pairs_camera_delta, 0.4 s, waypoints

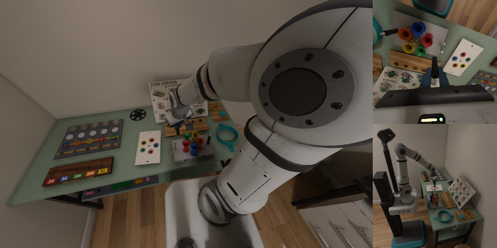R -45 12 639, -12 48 87, -83 44 -35, 17. Base. Camera 748, 0 -64 -77

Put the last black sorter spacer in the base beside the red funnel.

position x=-21 y=+31 z=+4 rotation rx=-0.4 ry=-0.1 rz=+0.4 grip=-7
